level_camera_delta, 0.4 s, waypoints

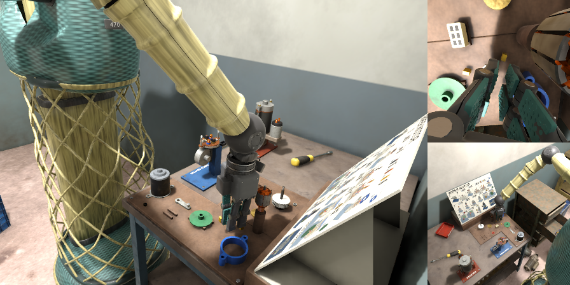R 76 447 503, 0 100 0, 45 0 -90, 13. Base. Camera 490, 3 43 90, 100 -6 0

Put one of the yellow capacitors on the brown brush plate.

R504517503500499500500 B500500500
